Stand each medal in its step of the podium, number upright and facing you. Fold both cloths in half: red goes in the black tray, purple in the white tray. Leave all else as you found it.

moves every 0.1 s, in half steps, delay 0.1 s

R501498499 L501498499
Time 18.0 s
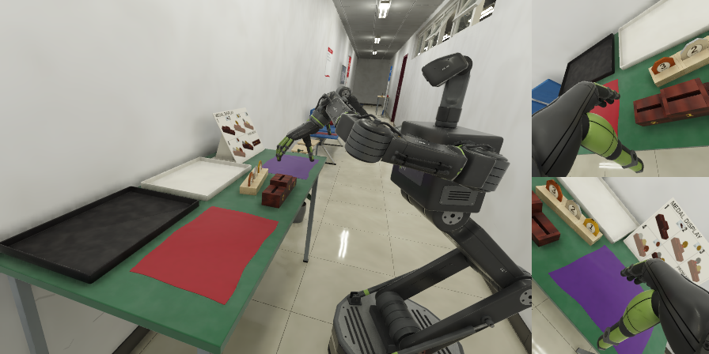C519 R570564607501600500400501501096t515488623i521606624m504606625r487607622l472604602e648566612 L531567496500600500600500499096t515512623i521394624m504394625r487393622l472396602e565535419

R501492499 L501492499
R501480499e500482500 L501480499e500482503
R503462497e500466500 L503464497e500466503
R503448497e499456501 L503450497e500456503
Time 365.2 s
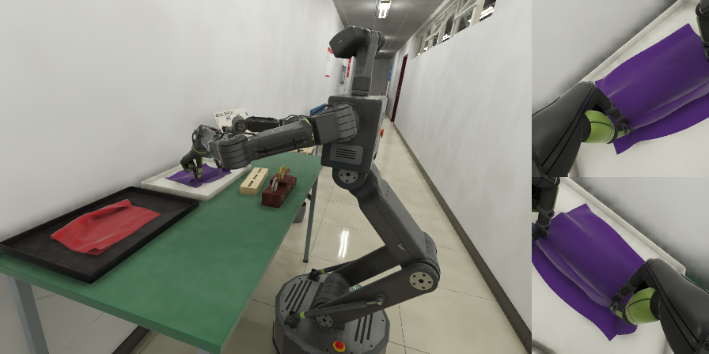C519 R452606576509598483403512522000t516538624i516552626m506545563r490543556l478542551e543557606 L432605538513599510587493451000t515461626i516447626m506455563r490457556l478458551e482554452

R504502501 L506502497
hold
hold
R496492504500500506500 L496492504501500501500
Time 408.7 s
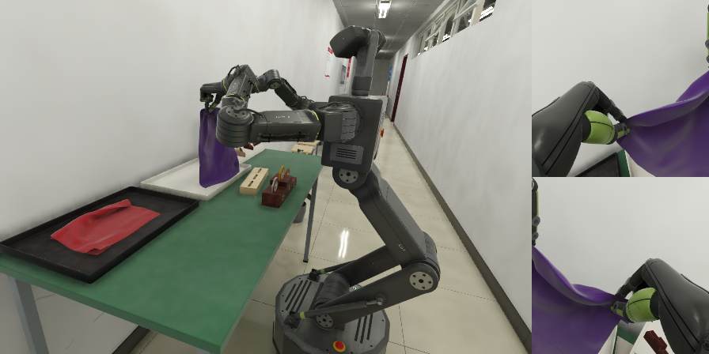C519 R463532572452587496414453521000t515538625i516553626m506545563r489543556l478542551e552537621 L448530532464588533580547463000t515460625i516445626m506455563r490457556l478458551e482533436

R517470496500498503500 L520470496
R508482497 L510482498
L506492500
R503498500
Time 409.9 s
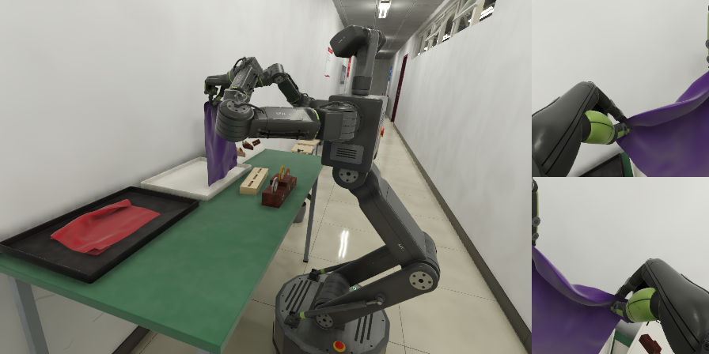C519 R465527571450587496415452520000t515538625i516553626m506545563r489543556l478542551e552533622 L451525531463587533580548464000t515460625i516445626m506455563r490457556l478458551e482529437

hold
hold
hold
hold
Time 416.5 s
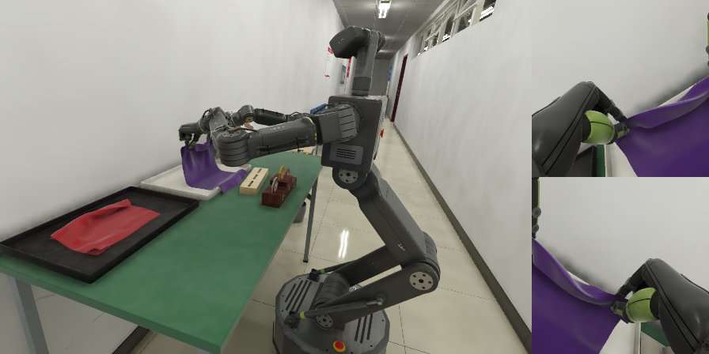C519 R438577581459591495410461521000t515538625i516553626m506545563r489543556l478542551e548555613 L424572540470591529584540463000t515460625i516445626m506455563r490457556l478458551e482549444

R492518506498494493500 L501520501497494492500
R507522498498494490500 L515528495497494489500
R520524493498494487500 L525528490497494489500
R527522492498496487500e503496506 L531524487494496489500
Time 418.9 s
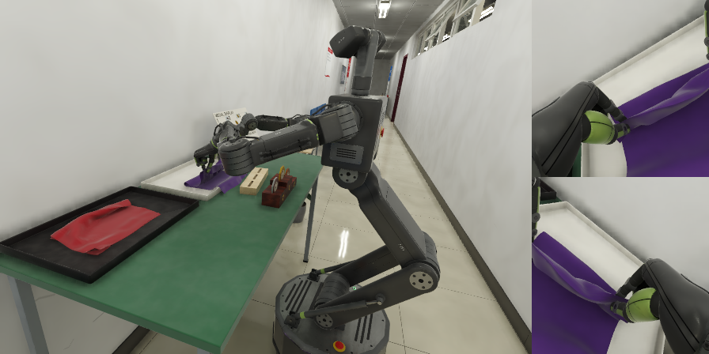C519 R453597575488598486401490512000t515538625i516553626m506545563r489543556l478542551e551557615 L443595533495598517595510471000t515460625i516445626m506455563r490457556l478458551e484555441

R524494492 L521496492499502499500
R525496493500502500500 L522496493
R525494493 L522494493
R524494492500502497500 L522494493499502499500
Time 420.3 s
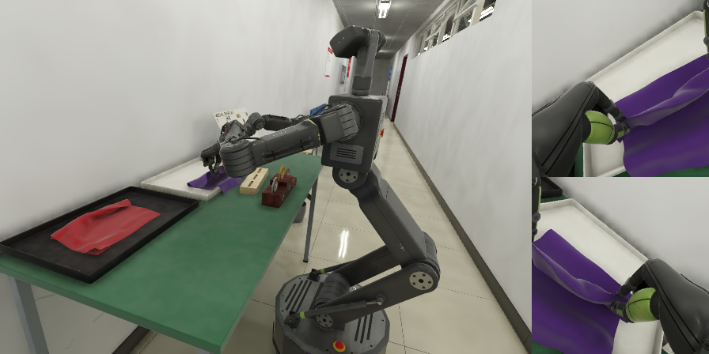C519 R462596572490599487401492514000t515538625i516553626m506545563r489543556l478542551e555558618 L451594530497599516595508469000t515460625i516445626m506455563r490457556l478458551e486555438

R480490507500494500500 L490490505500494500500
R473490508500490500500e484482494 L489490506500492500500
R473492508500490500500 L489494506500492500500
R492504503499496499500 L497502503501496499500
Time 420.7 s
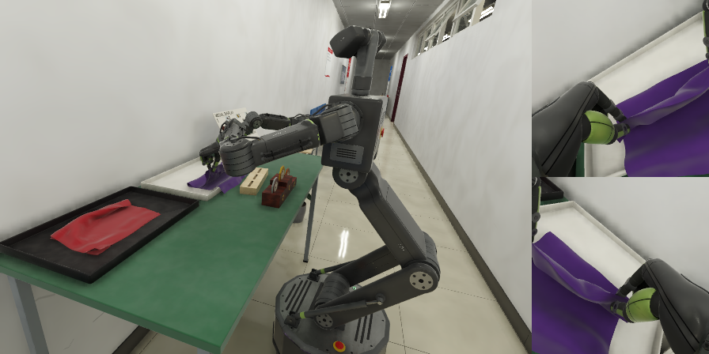C519 R458595573491599486401492510000t515538625i516553626m506545563r489543556l478542551e553556617 L449593531497599516596508472000t515460625i516445626m506455563r490457556l478458551e485554440

R511514497498504496500 L507510498500502497500e500498497
R521522495498506496500 L513516495498506496500
R521520495500506497500 L513516495498506496500
R521522495500506497500 L513518495498506496500
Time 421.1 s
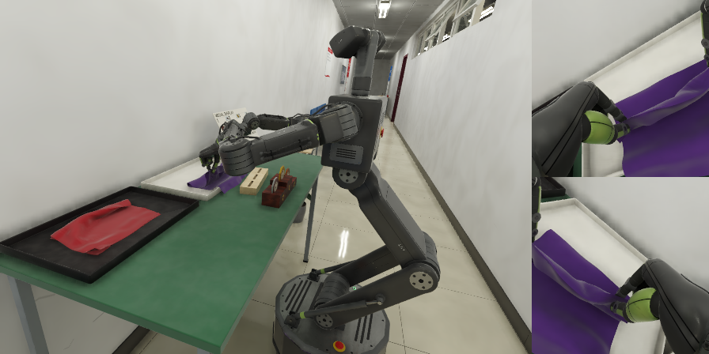C519 R458598573493599485401495510000t515538625i516553626m506545563r489543556l478542551e552557617 L449595531499599516596506472000t515460625i516445626m506455563r490457556l478458551e485554440

R520522493500506497500 L514518496500506497500
R515520495500504494500 L510520498498504496500
R511520497498502493500 L504522498497502494500
R503522500500502494500 L499522501498502496500
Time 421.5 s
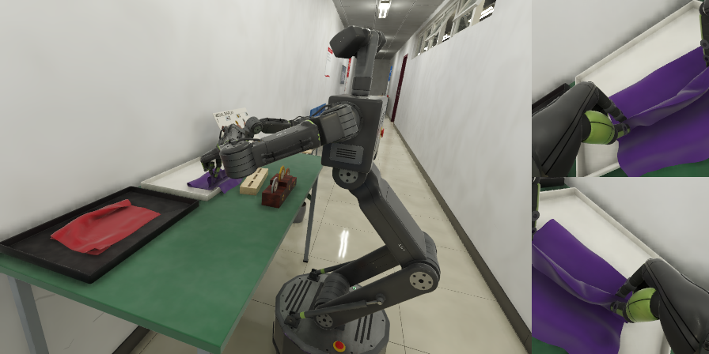C519 R462603572495599486401497514000t515538625i516553626m506545563r489543556l478542551e554560617 L451600530502599515595503468000t515460625i516445626m506455563r490457556l478458551e486556438

R494520503 L492524503500502497500
R490516505500502500500 L487520505
R490512505 L487516505500502500500
R494506503500502500500
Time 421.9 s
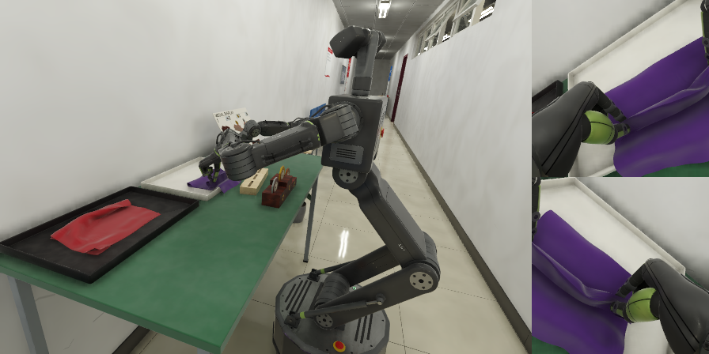C519 R461607572498599485401500515000t515538625i516553626m506545563r489543556l478542551e553561615 L450605531505599514594500467000t515460625i516445626m506455563r490457556l478458551e486558439

L499500501
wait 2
R501496501
R500496500t501508497i501492497m500499502r500499502l500499501 L500496500t501492497i501508497m500500502r500501502l500501501
R499492501t500495499i499507500m500499506r501498507l501499503 L499492501t501506499i500495499m500501506r500501503l501502505
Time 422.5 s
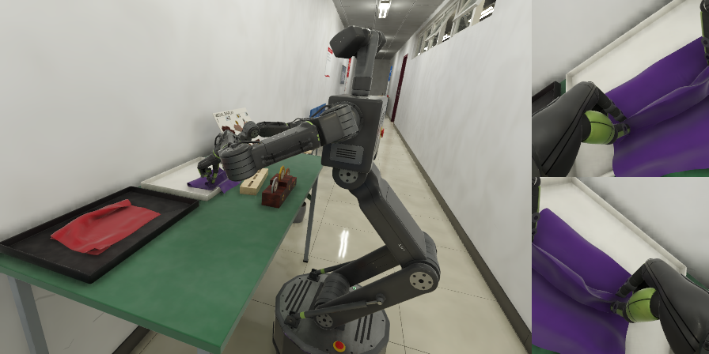C519 R460608572498599485401500516000t515538625i516553626m506545563r489543556l478542551e552561614 L448606531505599514594500466000t515460625i516445626m506455563r490457556l478458551e486558440

R499490501t500486499i498519501m500499510r501498506l501497506 L497490503t500515499i499486499m500503508r500502508l501502507
R497486503t500485499i499517499l501498507 L497486503t500517499i499484499m500501508r500502507l501501506
R499480501t500489500m500500505r500500502 L499480501t500512500
R499474501t500496500i500503499r500500502 L499474501t500505500i499496500m500500502r500500502l500500502
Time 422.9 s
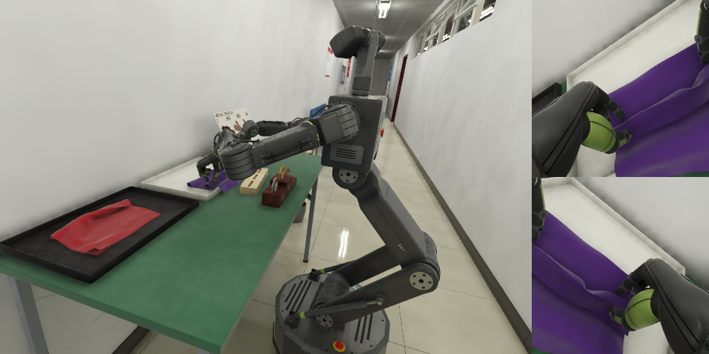C519 R459607573498599485401500516013t515527624i515567626m506544572r490540562l479539557e552561614 L448605532505599514594500466012t515472624i515434625m507457571r490459563l479461557e486558441

R500472500 L499472501t500501500m500500502r500500502
R499470501r500500502l500500501 L496468502
R493470502 L490466502e492480506
R482472505500504500500r500500502 L475472504500502500500
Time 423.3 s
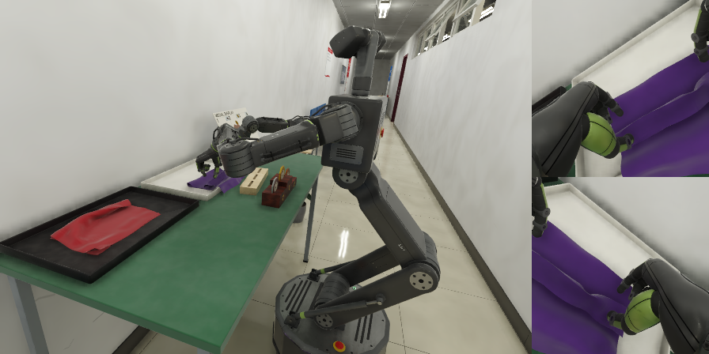C519 R458601573498599485401500516019t515523624i515570625m507544574r490540564l479539559e551558614 L447599532505599514594500466019t515477624i515429625m507457574r490460566l479461559e485555441

R471478508499510499500 L459482503500502497500
R462488509500512497500e469480475 L452492502500502497500
R459496509500514497500 L450498501499502499500
R465506509499512499500 L453504501499504499500
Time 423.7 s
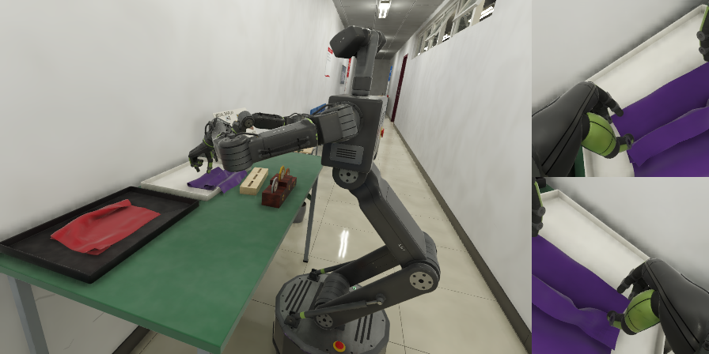C519 R452597575498599485402502522019t515523624i515570625m507544574r490540566l479539560e546555611 L439595532507599514594499465019t515477624i515429625m507457574r490460566l479461559e483552444

R473514508500510500500 L458510502
R483520506 L469518504
R489524503 L482524505500500500500
R492524503 L490528505
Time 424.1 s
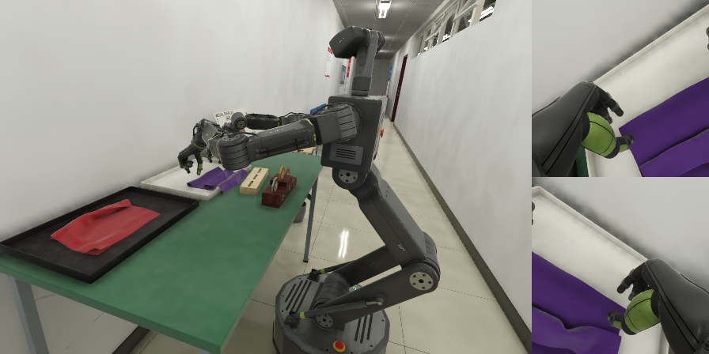C519 R445600576498599485404503529019t515523624i515570625m507544574r490540566l479539560e542554605 L429598533508599513593497463019t515477624i515429625m507457574r490460566l479461559e482553448

R496520504500500500500 L494526503
R499510501 L499514501
hold
R503498500
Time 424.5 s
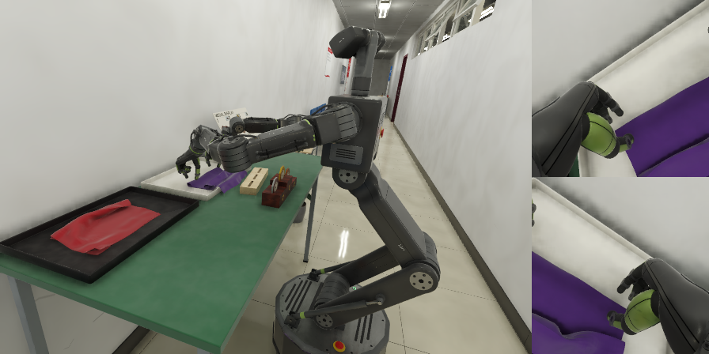C519 R444605577499599485404503529019t515523624i515570625m507544574r490540566l479539560e541556603 L427603533508599513593497463019t515477624i515429625m507457574r490460566l479461559e482555449

hold
R503500503 L501500501
R503512503 L501512501
R502524504 L501522501
R501526501 L501526501
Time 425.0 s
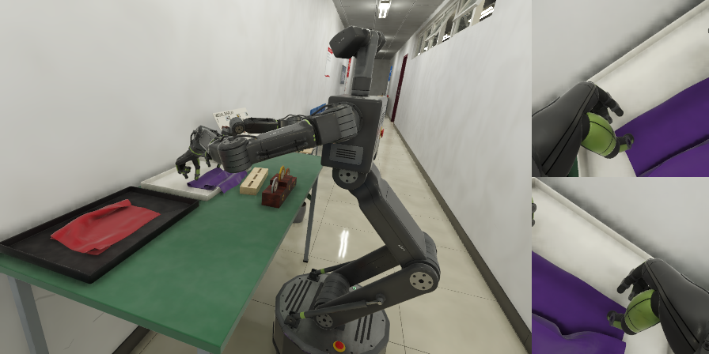C519 R444606577499599485404503529019t515523624i515570625m507544574r490540566l479539560e541557603 L427604534508599513593497464019t515477624i515429625m507457574r490460566l479461559e483556450

R501522501 L501524501
R503518500 L503520500
R503516500 L503516500
R503510500 L504514498
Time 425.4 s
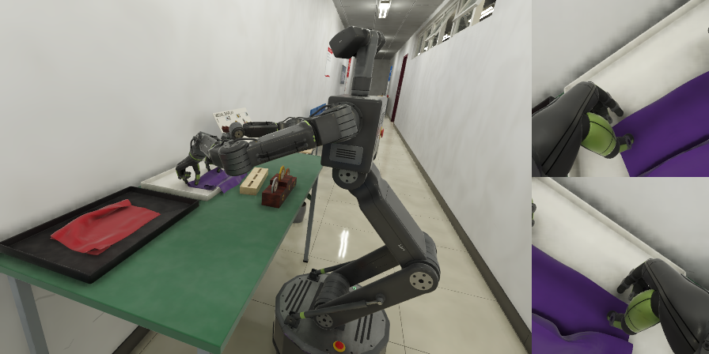C519 R444612577499599485404503529018t515523624i515570625m507544574r490540566l479539560e541559602 L427610534508599513593497463019t515477624i515430625m507457574r490460566l479461559e483558450

L503512500
Li501500500
L503510500
Lt500499501
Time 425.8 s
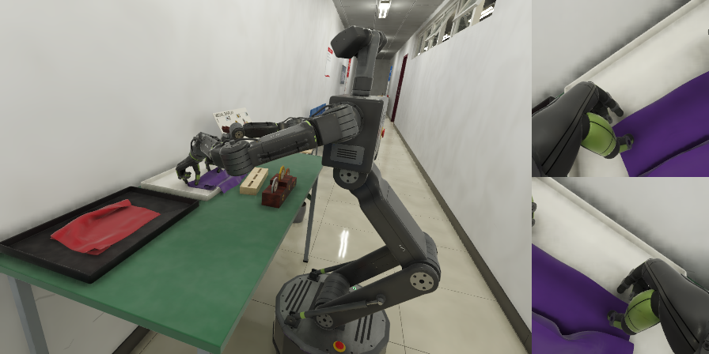C519 R444612577498599485404503529018t515524624i515570625m507544574r490540566l479539560e541559601 L427610534508599514593498464019t515477624i515430625m507457574r490460566l479461559e483558451

Li500500501
Rt501500501
hold
Rt501504500i500496500 Lt500493500i500506500
R506508500t500505500 L504510498i500506500
Rt500506500i500496500 L507510498t500492499i500507499
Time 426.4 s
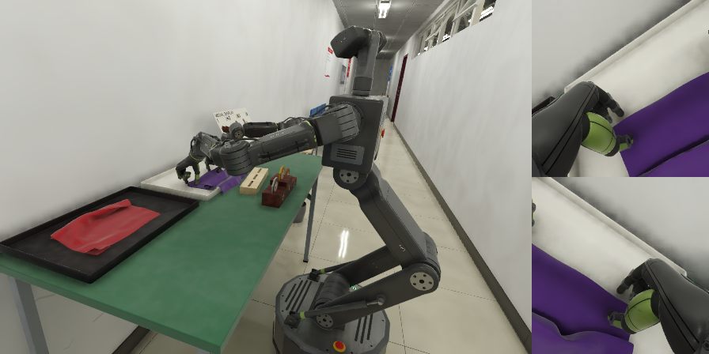C519 R444612577499599485404503529017t515524625i515568625m507544574r490540566l479539560e541559601 L427610534508599513593498464016t515476625i515432626m507457575r490460566l479461559e483558451

R506506500i500496500 L506508497i500505499
R507506498t500503500i500496500 L506508497t501487497i501511497m500500498r500500498l500500499
Rt500504499i500498500 L506506497t502480494i503517494m500500497r500500497l501500497
R507506501t501512497i501491497m500500498r500500498l500501498 L506506497t502477492i503519492m500500497r500500497
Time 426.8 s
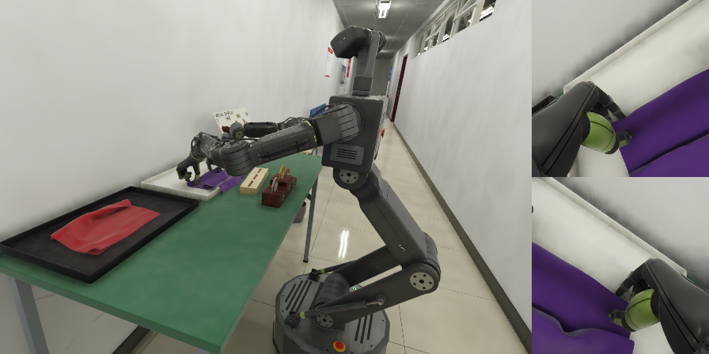C519 R444612576499599485404503529011t514528625i515564625m507544574r490540566l479539560e541559602 L428610534508599513593497463002t515467624i516443624m507457573r490460565l478461559e483558450

R507506501t501505499i500496499m499500500r499500500l500500499 Lt501485495i502512496m500500497r500500497l501499497
Rt501511497i501490497m500500498r500500498l500500498 Lt501490497i501509497m500500497r500500497
Rt502516495i503485495m500500497r500500497l501500497 Lt501492498i501507498m500500497r500500497l500500498
Rt502517494i503484494 Lt501495499i501505499m500500497r500500497l500500498
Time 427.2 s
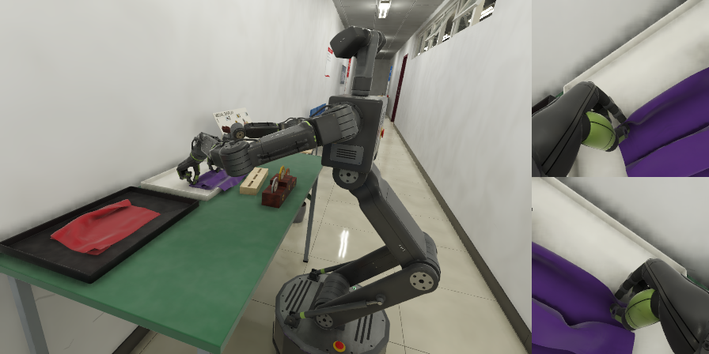C519 R445612577499599485404503529000t516536622i516556623m506544572r490540564l478539558e542560603 L428610534508599513593497463000t515461622i517446623m507456569r490460561l479460555e484558450

Rt501512496i502488496m500500497r500500497l501501498 Lt500498500i500502500m500500497l500500498
Rt500507498i501492497m500500497r500500497l501501498 Lt500499500i500501500m500500497r500499498l500499498
Rt500503499i500495498m500500497l500500498 Lt500500501i500501500m500499498
Rt500501500i500497499m500500497r500500497l500500498 Lt500501500i500499500m499500500r499499500l500500501
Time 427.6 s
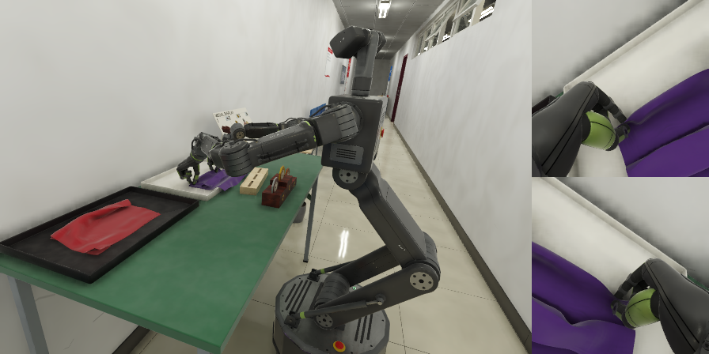C519 R445612577498599485404503529000t516540622i517554624m506544568r490540560l479540555e542560603 L428610534508599513593498463000t515461623i516445624m507456566r490459558l479459553e484558450

Rm500500497l500500498 Lt500500501i500501500m500500502r499500502l500501502
Rt500505499i501493498m500500497r500501498l500501498 Lt500495499i501506499
Rt500506499 Lt501492497i502510497m500500499r500499500l500499500
Rt500506498m500501498r499501499l500501499 Lt501491496i502511496m500500497r500499498l501499498
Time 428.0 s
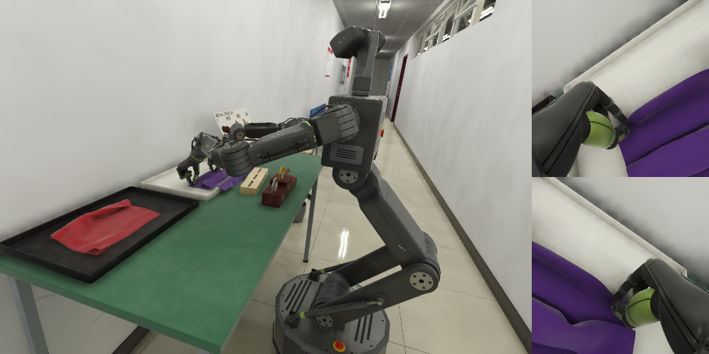C519 R445612576498599485404503529000t516540622i517555624m507544565r491541558l479541552e542560603 L428610534508599513593498463000t516461623i517445625m507456567r490459560l478460554e484558450

Rt500507498i501492497r499501499l500501499 Lt500490497r500499497
Ri501491497 L504504498m500499498l500499498
R503500500r500501499 L504502498r500499498
R503498500r500501499 Lm500499499
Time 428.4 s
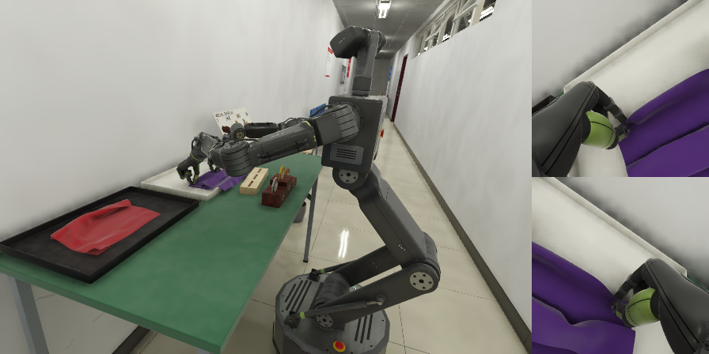C519 R445612576498599485404503529000t516540623i516554624m507545563r490542557l478542551e542560603 L428610533508599513593498463000t516461624i517445625m507455564r490458557l478458552e484558450

R504496501 L503500497m500500499r500499499
L503498497
R503494500t501508498i502491497 L504496498i501511496
R501490499 L503492500
R503486500 L503488500
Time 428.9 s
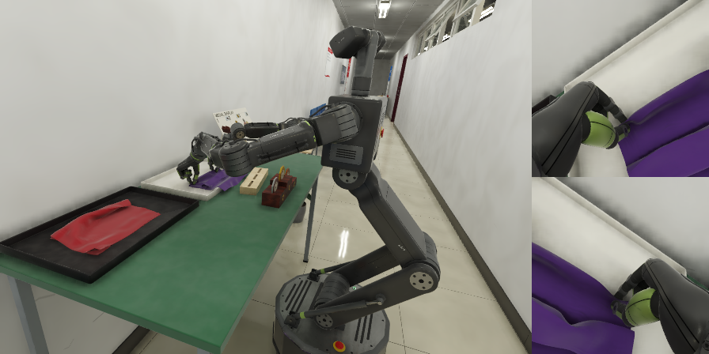C519 R445612577499599485404503529000t516540623i516554624m507545563r490543556l478542551e542560603 L428610533508599513593497464000t516460624i517445625m507455563r490457556l478458551e484558449

R503482500t500509497i501490496 L503482500
R501478501 L503478500t501490496
R503474500 L501474501
R503476500 L501474501
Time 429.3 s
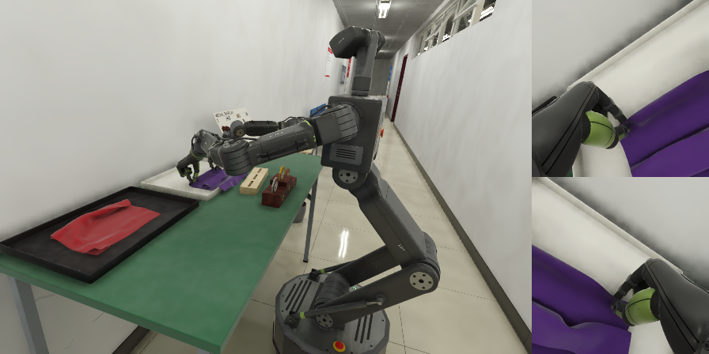C519 R445608577498599485404503529000t516540623i516554625m507545563r490543556l478542551e542558603 L428607533508599513593497464000t515460624i516445625m507455563r490457556l478458551e483557449

R503482500 L501482501
L503492500
hold
hold
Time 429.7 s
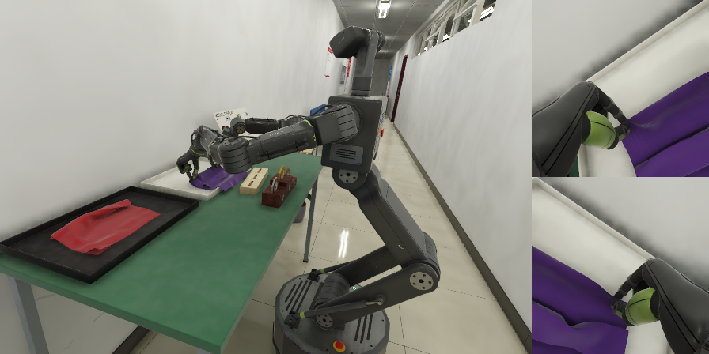C519 R445605576499599485404503529000t516540623i516554625m507545563r490543556l478542551e542557604 L428604533508599513593497464000t515461623i516446625m507455563r490457556l478458551e483556449

hold
R507488501 L508486500
R513474498 L513474498
R520456496500500503500 L520458496500500503500
R524446495 L524446495
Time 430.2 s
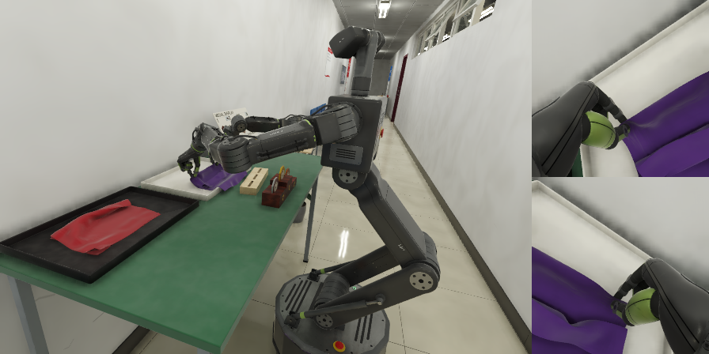C519 R446602576498599485404503529000t516540623i516554625m507545563r490543556l478542551e542556605 L429600533508599513593497464000t515461623i516446625m507455563r490457556l478458551e483555448

R527442494500498503500 L527440494500500503500
R527440494500498503500e510476522 L528438493500502503500
R527442494500498503500e510474522 L529442494500502503500
R529440494500498503500 L528440496502500504500
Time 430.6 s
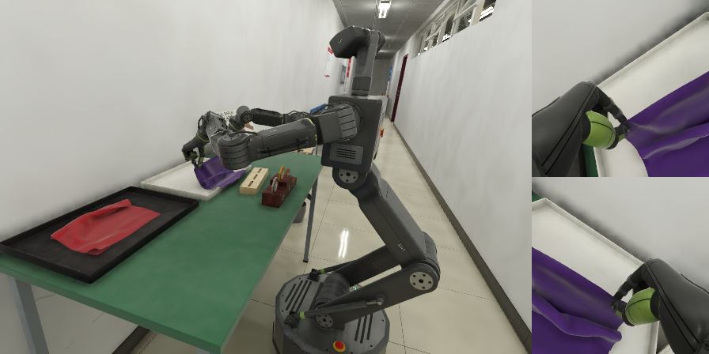C519 R451590575496599486404500528000t516540623i516554625m507545563r490542556l478542551e545553610 L435588531505599513593500463000t515461623i516446625m507455563r490457556l478458551e483551444

R529442494502500504500 L529442494502498504500e498476487
R529440494500500506500 L531438496502498504500e498474487
R530440497500498506500 L531440496502500504500e497474494
R530442497502498504500 L531440499502500504500
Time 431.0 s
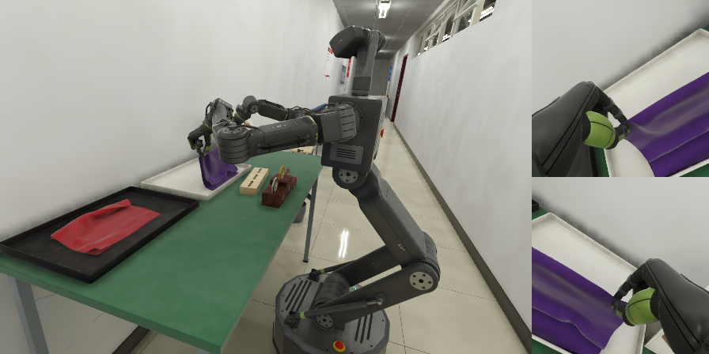C519 R457577574492599486404496528000t516540623i516554625m507545563r490542556l478542551e547548615 L441575530502599515593504464000t515461623i516446625m507455563r490457556l478458551e482546441

R530442497502498504500 L531440499502500504500
R529442494502498504500 L531442496502500504500
R530442497502498504500 L529442494502498504500
R528444496502500504500 L528444496502498504500
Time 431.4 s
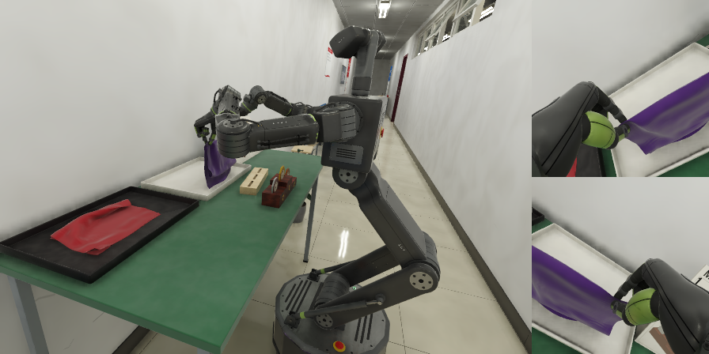C519 R463565573489599487404492526000t516540623i516554625m507545563r490543556l478542551e549544618 L447563529498599516593507464000t515461623i516446625m507455563r490457556l478458551e482541439

R524456497500500503500 L524454497502500504500
R517468499500500503500 L517468499
R508482500 L510482501
L504494501500500500500
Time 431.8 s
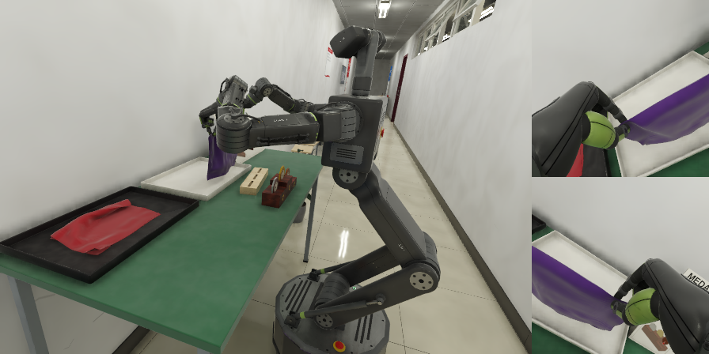C519 R467557573486598488404490526000t516540623i516554625m507545563r490543556l478542551e551540620 L451555529496598517593510465000t515461623i516446625m507455563r490457556l478458551e482538439

hold
hold
hold
hold
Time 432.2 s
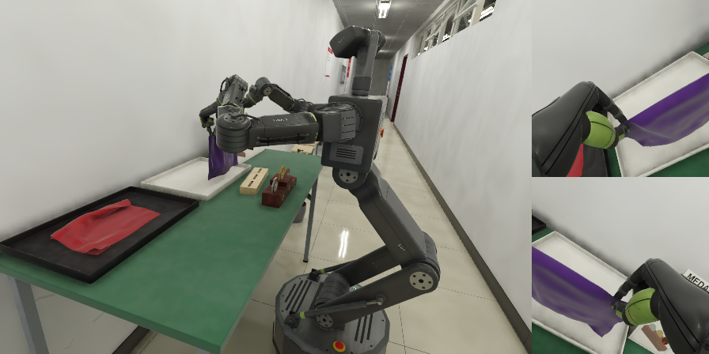C519 R467557572486598488404490526000t516540623i516554625m507545563r490543556l478542551e550540620 L451555529496598517593510465000t515461623i516446625m507455563r490457556l478458551e482538439

hold
hold
hold
hold
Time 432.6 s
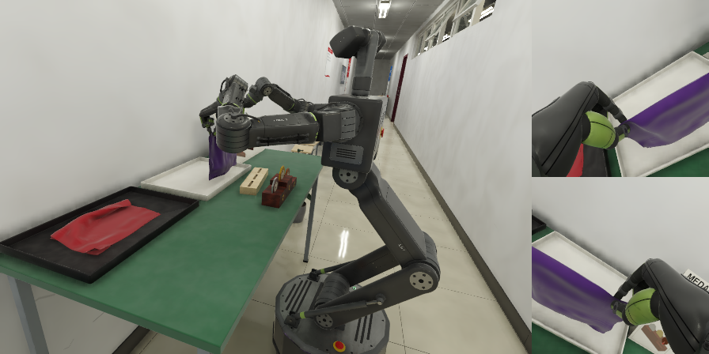C519 R467557572486598488404490526000t516540623i516554625m507545563r490543556l478542551e550540620 L451555529496598517593510465000t515461623i516446625m507455563r490457556l478458551e482538439

hold
hold
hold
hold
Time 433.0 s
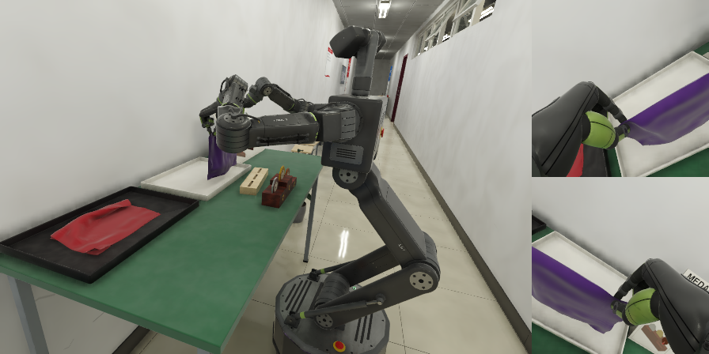C519 R467557572486598488404490526000t516540623i516554625m507545563r490542556l478542551e550540620 L451555529496598517593510465000t515461623i516446625m507455563r490457556l478458551e482538439

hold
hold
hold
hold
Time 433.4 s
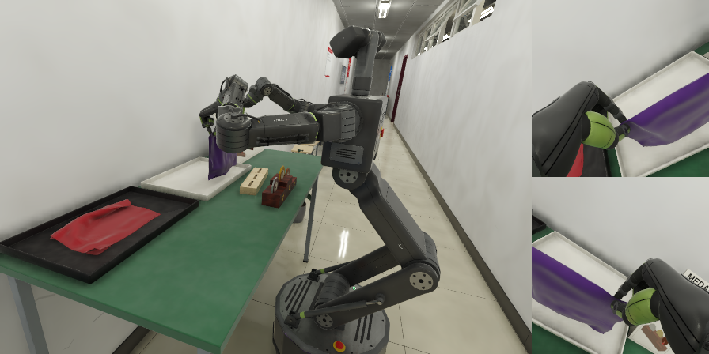C519 R467557572486598488404490526000t516540623i516554625m507545563r490542556l478542551e550540620 L451555529496598517593510465000t515461623i516446625m507455563r490457556l478458551e482538439

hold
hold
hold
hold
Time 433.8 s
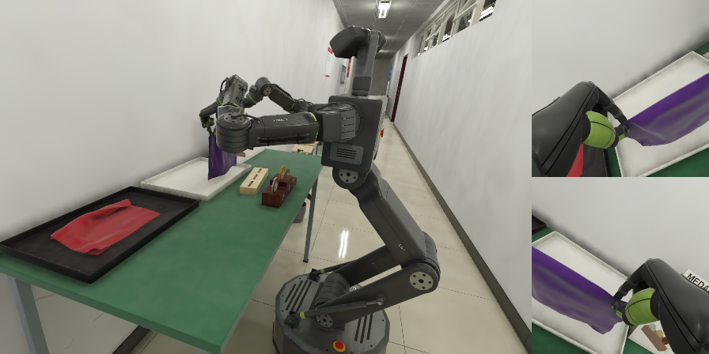C519 R467557572486598488404490526000t516540623i516554625m507545563r490542556l478542551e550540620 L451555529496598517593510465000t515461623i516446625m507455563r490457556l478458551e482538439

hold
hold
R499510501 L500508500
R494522503500498503500 L494522503500500503500
R486538506502498504500 L487538505502500504500
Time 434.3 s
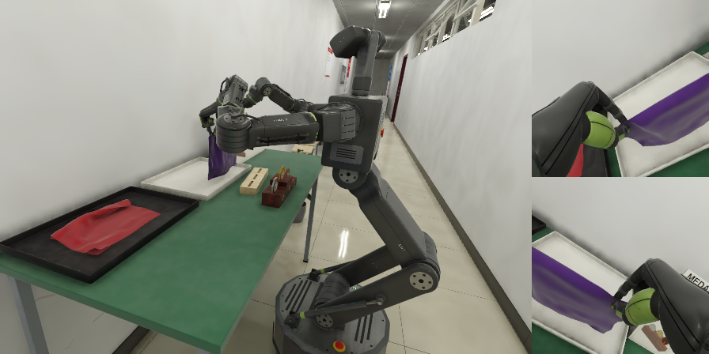C519 R466557573486598488404490526000t516540623i516554625m507545563r490543556l478542551e551540620 L451556529496598517593510465000t515461623i516446625m507455563r490457556l478458551e482538439

R481550509503500506500e506526500 L482550508503500506500
R472558510502500507500e504526498 L475556510503500508500
R467556513502500510500 L468556511503500511500
R462554515504500514500 L462554515505500513500
